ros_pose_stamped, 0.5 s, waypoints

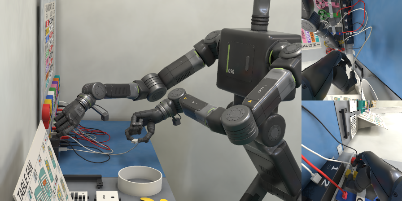R 721 -185 100, 73 -23 -64, 29 96 0, 12, tips 17 28 106, 17 67 108, 6 44 72, -10 40 63, -22 40 57. L 488 -12 104, 59 49 -65, -64 77 0, 5, tips 18 -34 106, 18 -62 108, 7 -46 62, -10 -44 56, -22 -43 50. Base. Camera 1143 1289 601, -46 -85 -23, -88 46 6
right_pose: {position: {x: 0.7210, y: -0.1847, z: 0.0996}, orientation: {x: 0.132, y: 0.897, z: -0.064, w: 0.417}}
right_gripper: {position: 0.0123}
right_thumb: {thumb_x: 0.0172, thumb_y: 0.0280, thumb_z: 0.1065}
right_index: {index_x: 0.0173, index_y: 0.0669, index_z: 0.1075}
right_middle: {middle_x: 0.0059, middle_y: 0.0436, middle_z: 0.0720}
right_ring: {ring_x: -0.0096, ring_y: 0.0404, ring_z: 0.0629}
right_little: {little_x: -0.0216, little_y: 0.0399, little_z: 0.0568}
left_pose: {position: {x: 0.4883, y: -0.0121, z: 0.1039}, orientation: {x: -0.309, y: 0.853, z: 0.143, w: 0.396}}
left_gripper: {position: 0.0047}
left_thumb: {thumb_x: 0.0177, thumb_y: -0.0342, thumb_z: 0.1056}
left_index: {index_x: 0.0180, index_y: -0.0620, index_z: 0.1080}
left_middle: {middle_x: 0.0067, middle_y: -0.0458, middle_z: 0.0622}
left_ring: {ring_x: -0.0101, ring_y: -0.0437, ring_z: 0.0559}
left_little: {little_x: -0.0222, little_y: -0.0426, little_z: 0.0503}
base: {forward: 0.0000, left: 0.0000, turn_left: 0.000}

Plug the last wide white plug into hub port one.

right_pose: {position: {x: 0.6765, y: -0.1762, z: 0.1269}, orientation: {x: 0.132, y: 0.896, z: -0.058, w: 0.420}}
right_gripper: {position: 0.0134}
right_thumb: {thumb_x: 0.0178, thumb_y: 0.0267, thumb_z: 0.1068}
right_index: {index_x: 0.0173, index_y: 0.0676, index_z: 0.1079}
right_middle: {middle_x: 0.0060, middle_y: 0.0436, middle_z: 0.0748}
right_ring: {ring_x: -0.0096, ring_y: 0.0404, ring_z: 0.0653}
right_little: {little_x: -0.0216, little_y: 0.0399, little_z: 0.0586}
left_pose: {position: {x: 0.4877, y: -0.0119, z: 0.1042}, orientation: {x: -0.309, y: 0.853, z: 0.143, w: 0.396}}
left_gripper: {position: 0.0000}
left_thumb: {thumb_x: 0.0183, thumb_y: -0.0430, thumb_z: 0.1011}
left_index: {index_x: 0.0197, index_y: -0.0516, index_z: 0.1022}
left_middle: {middle_x: 0.0067, middle_y: -0.0457, middle_z: 0.0622}
left_ring: {ring_x: -0.0102, ring_y: -0.0437, ring_z: 0.0560}
left_little: {little_x: -0.0215, little_y: -0.0416, little_z: 0.0512}
base: {forward: -0.0002, left: 0.0001, turn_left: 0.000}
